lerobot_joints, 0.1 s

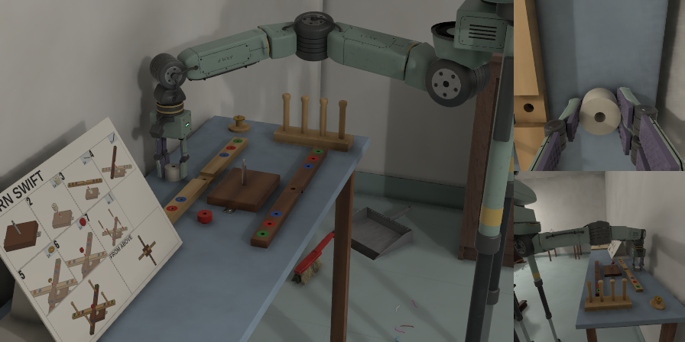R joints 15 97 -101 66 -79 83 -42, 839 190 24, 0 0 -100, 100 3 0, 38. Torso joints 617. Base. Camera -57 1765 898, 36 -82 -44, -92 -39 -1
{"j1.pos": 15.3, "j2.pos": 96.5, "j3.pos": -101.0, "j4.pos": 66.3, "j5.pos": -79.5, "j6.pos": 82.6, "j7.pos": -42.0, "grip.pos": 31, "t1.pos": 616.9, "forward.pos": 0.0, "left.pos": 0.0, "turn_left.pos": 0.0}

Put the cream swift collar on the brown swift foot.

{"j1.pos": 15.3, "j2.pos": 96.9, "j3.pos": -100.7, "j4.pos": 66.3, "j5.pos": -79.2, "j6.pos": 83.0, "j7.pos": -42.0, "grip.pos": 0, "t1.pos": 616.9, "forward.pos": -0.1, "left.pos": -0.2, "turn_left.pos": 0.0}
